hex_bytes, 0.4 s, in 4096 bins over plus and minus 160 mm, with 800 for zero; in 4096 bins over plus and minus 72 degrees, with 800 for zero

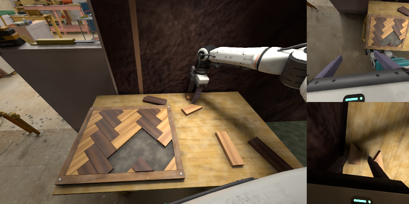R 237 462 498, 0 100 0, 5 0 -100, 82. L -436 40 110, 0 100 0, 97 0 24, 128. Base. Head -14 46. Camera 489, 0 72 70, 100 0 0

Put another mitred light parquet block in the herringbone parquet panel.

7F77FC81C800800800AC3800800800800800800000800800800800800
